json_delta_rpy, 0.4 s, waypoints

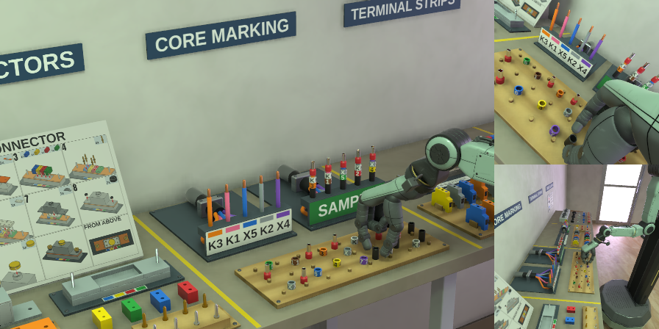R 494 100 29, -1 14 -99, 100 4 0, 11, tips 20 34 148, 21 77 150, 8 53 90, -13 48 80. Base. Camera -478 1261 804, 71 -60 -37, -65 -76 -3

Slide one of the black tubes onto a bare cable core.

{"arm": {"position": {"x": 0.0, "y": 0.0, "z": -2.7}, "rotation": {"roll": 0.0, "pitch": -0.1, "yaw": 0.0}, "grip": 0.08, "thumb": {"thumb_x": 0.0, "thumb_y": 3.0, "thumb_z": 0.0}, "index": {"index_x": 0.0, "index_y": -1.0, "index_z": 0.0}, "middle": {"middle_x": -0.1, "middle_y": 0.7, "middle_z": -0.2}, "ring": {"ring_x": 0.0, "ring_y": 0.7, "ring_z": -0.1}}}
